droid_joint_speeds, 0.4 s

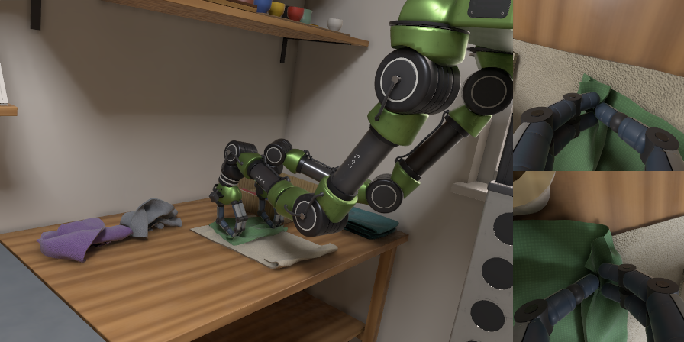R joints -21 26 80 -8 -89 -158, 567 -33 29, -37 0 -93, -93 5 37, 0, tips 0 -8 143, 12 9 145, -12 9 145. L joints -11 24 83 -9 -90 -163, 579 136 29, -37 0 -93, 92 16 -37, 0, tips 0 5 143, 12 -7 145, -12 -7 145. Torso joints 588. Base. Camera -286 1085 533, 63 -74 -23, -73 -67 13

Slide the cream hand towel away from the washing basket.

[-0.01, 0.00, 0.06, -0.03, -0.03, 0.00, 0.81, 0.000, -0.021, 0.004, 0.000, 0.018, 0.003, 0.000, 0.018, 0.003, -0.01, -0.02, 0.10, -0.02, -0.01, 0.00, 0.82, 0.000, 0.026, 0.003, 0.000, -0.023, 0.003, 0.000, -0.023, 0.003, 0.000, 0.000, 0.000, 0.000]
